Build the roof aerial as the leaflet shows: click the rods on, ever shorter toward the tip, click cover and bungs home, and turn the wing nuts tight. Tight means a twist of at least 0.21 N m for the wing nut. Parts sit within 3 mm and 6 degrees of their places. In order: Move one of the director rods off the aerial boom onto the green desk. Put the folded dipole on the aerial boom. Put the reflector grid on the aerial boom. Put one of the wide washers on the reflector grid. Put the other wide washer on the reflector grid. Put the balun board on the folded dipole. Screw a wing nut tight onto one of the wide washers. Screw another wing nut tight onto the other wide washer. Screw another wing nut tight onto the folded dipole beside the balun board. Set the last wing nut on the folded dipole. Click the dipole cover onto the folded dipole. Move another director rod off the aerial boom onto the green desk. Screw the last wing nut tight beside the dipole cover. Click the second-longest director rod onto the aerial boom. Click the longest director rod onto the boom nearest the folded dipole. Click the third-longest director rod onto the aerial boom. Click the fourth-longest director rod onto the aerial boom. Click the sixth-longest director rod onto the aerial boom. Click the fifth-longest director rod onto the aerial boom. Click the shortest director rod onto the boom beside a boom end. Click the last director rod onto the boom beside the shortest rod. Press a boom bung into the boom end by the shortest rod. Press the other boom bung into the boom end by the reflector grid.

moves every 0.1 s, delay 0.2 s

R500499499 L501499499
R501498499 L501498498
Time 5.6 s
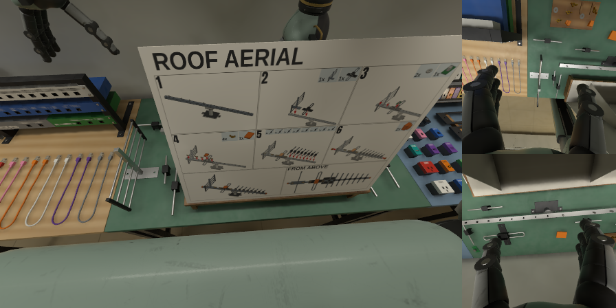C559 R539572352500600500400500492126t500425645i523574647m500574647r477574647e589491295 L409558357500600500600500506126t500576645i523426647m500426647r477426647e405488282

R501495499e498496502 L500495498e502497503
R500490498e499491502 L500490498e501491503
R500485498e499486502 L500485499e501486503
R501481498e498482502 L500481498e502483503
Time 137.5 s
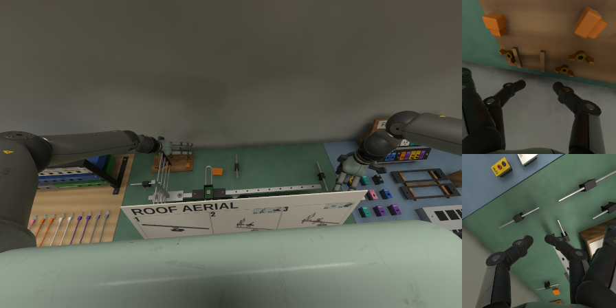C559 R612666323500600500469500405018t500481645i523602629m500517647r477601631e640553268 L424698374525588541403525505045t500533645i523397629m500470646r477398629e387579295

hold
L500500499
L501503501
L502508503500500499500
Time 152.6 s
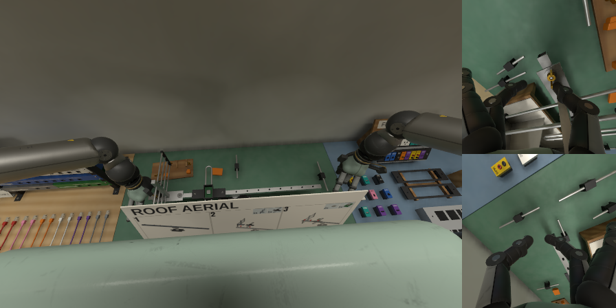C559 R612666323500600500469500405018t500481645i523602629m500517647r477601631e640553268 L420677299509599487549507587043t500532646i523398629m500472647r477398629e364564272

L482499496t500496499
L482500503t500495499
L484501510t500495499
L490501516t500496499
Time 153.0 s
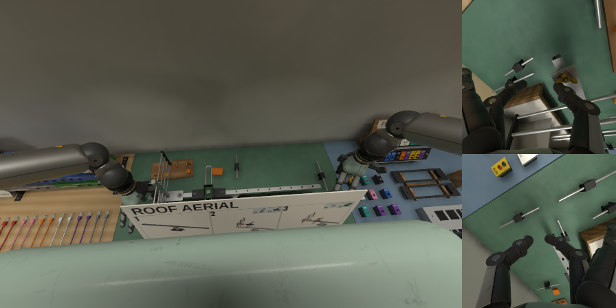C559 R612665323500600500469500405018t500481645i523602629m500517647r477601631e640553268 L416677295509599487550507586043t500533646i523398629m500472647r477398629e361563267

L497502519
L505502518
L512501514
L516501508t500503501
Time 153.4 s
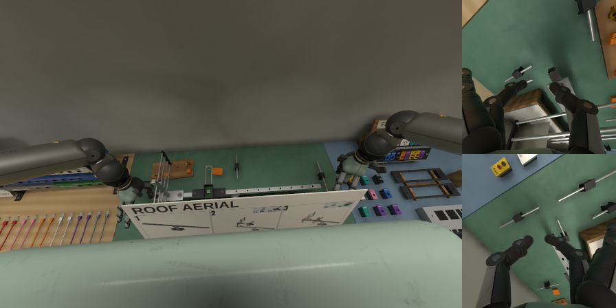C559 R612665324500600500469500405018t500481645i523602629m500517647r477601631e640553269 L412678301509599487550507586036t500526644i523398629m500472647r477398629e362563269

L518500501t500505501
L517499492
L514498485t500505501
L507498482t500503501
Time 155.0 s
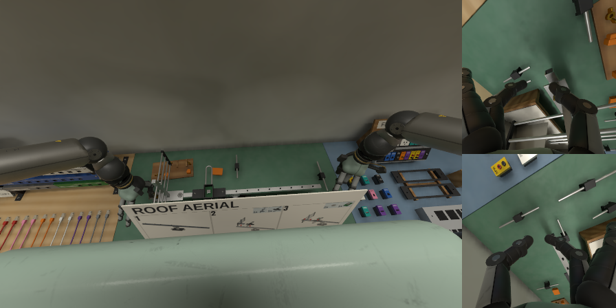C559 R612666324500600500469500405018t500481645i523602629m500517647r477601631e640553269 L412678302509599487550507586036t500526644i523398629m500472647r477398629e363563270

Lt500505501
Lt500506501
L502499499t500506501
Lt500506501
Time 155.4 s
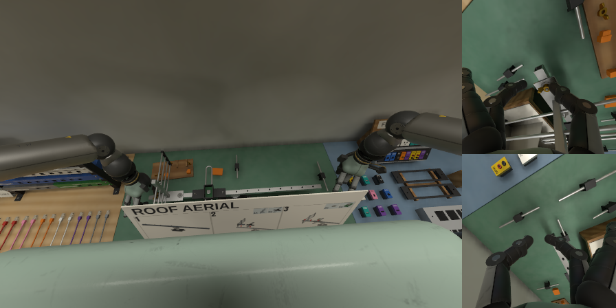C559 R612666323500600500469500405018t500481645i523602629m500517647r477601631e640553268 L416679304509599487549507587036t500526644i523398629m500472647r477398629e365564273

L504499499t500506501
L506499498
L507499494
L508499490t500504500
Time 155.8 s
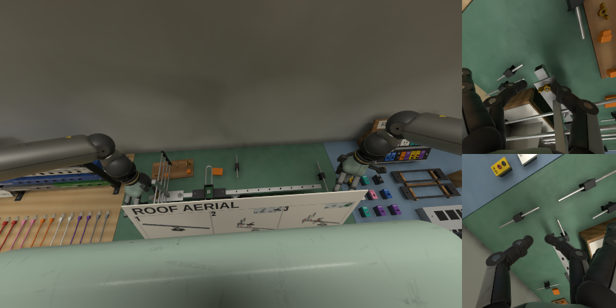C559 R612666323500600500469500405018t500481645i523602629m500517647r477601631e640553268 L416678304509599487549507587039t500529645i523398629m500472647r477398629e365564273

L507499488
L506499488t500501500
L507499496t500499500
L507500505t500496500
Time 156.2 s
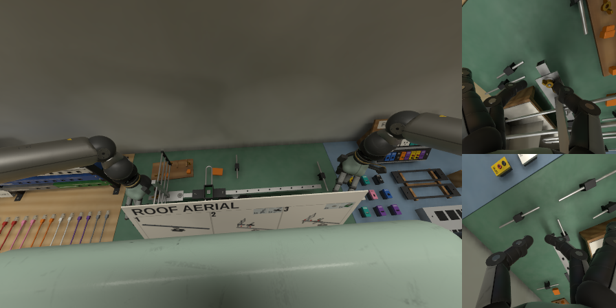C559 R612666323500600500469500405018t500481645i523602629m500517647r477601631e640553268 L418678302509599488549507587044t500534645i523398629m500472647r477398629e364565272

L504500506t500494500
L501499502t500494500
L499499494
L498499486
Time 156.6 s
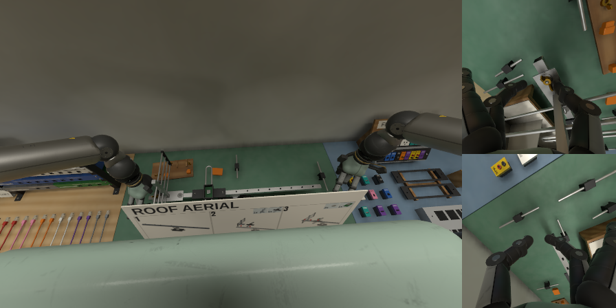C559 R612666323500600500469500405018t500481645i523602629m500517647r477601631e640553268 L419678303509599487549507587043t500533645i523398629m500472647r477398629e365565274

L497499482t500496499
L497500480
L495500480t500489498
L494500481t500486498
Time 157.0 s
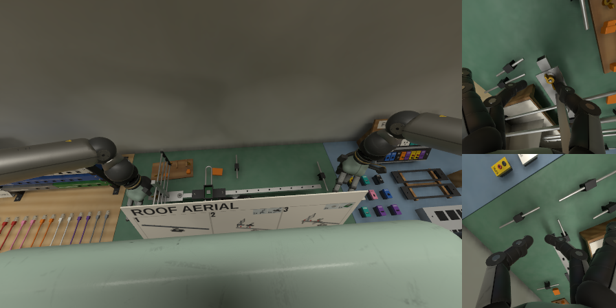C559 R612666323500600500469500405018t500481645i523602629m500517647r477601631e640553267 L419678300509599488549506587047t500537646i523398629m500472647r477398629e364565271

L495500484t500482497
Lt500478497
Lt500475496
Lt500472495
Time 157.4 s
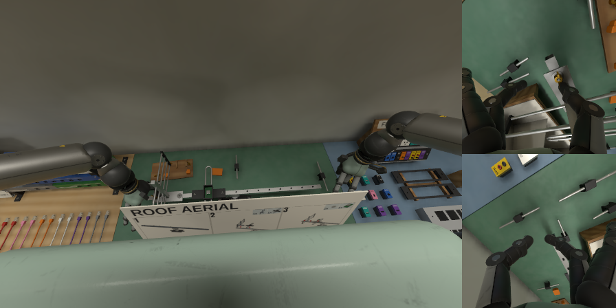C559 R612666323500600500469500405018t500481645i523602629m500517647r477601631e640553267 L418678297509599489549505587054t500543646i523398629m500472647r477398629e362564267

Lt500470494
Lt500468493
Lt500466492
Lt500464491
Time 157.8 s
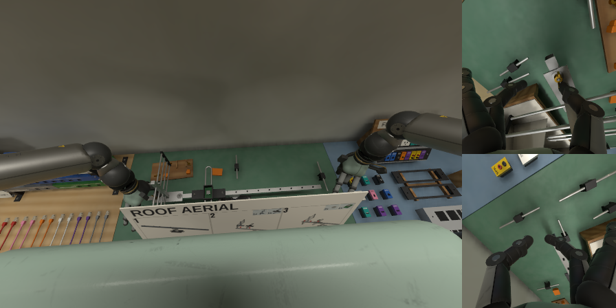C559 R612666322500600500469500405018t500481645i523602629m500517647r477601631e640553266 L418678297509599489549505587053t500543646i523398629m500472647r477398629e362564267

Lt500463490
Lt500463489
Lt500462488
Lt500462487
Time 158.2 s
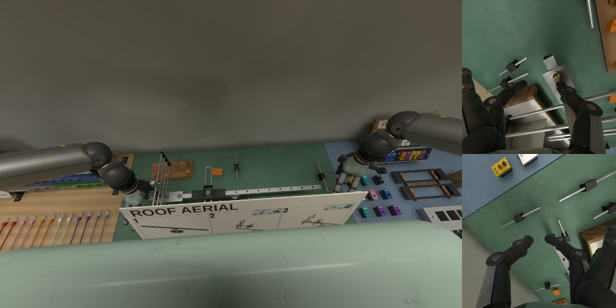C559 R612666322500600500469500405018t500481645i523602629m500517647r477601631e639553266 L418678297510599489549505587049t500539646i523398629m500472647r477398629e362564267

hold
hold
L496500493e504499508
L500500500e507498515
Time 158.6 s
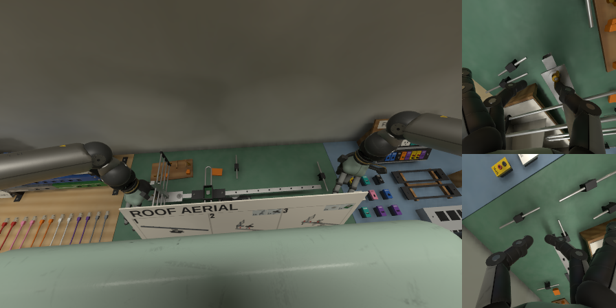C559 R611666322500600500469500405018t500481645i523602629m500517647r477601631e639553266 L418678297510599489549505587046t500536646i523398629m500472647r477398629e362565267

L500500503e507501513
L499498503e505500509
L498496500t500477490e503500505
L496494498t500482492e501498502
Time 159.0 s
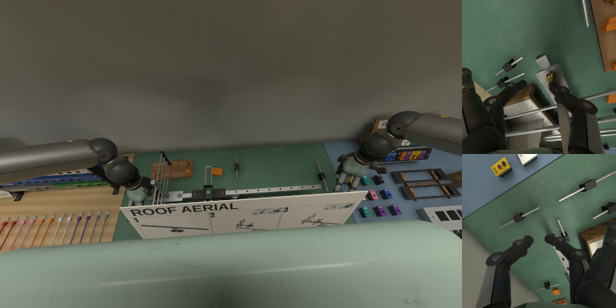C559 R612666322500600500469500405018t500481645i523602629m500517647r477601631e640553266 L420678301509599488549506587034t500524644i523398629m500472647r477398629e364564272

L495490496t500486494
L494485498t500493497
L491477506500499500500t500506503
L487470515500496500500t500519507
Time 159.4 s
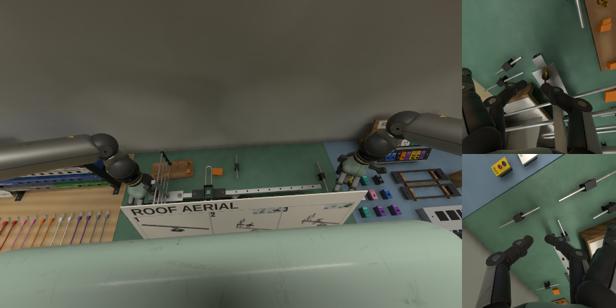C559 R612666323500600500469500405018t500481645i523602629m500517647r477601631e640553267 L420676302509599487550507587020t500510639i523398629m500472647r477398629e364563273

L481468522500488500500t500521507
L476470527500479500500t500517505
L475473532501470500500t500510502
L479476534501464500500
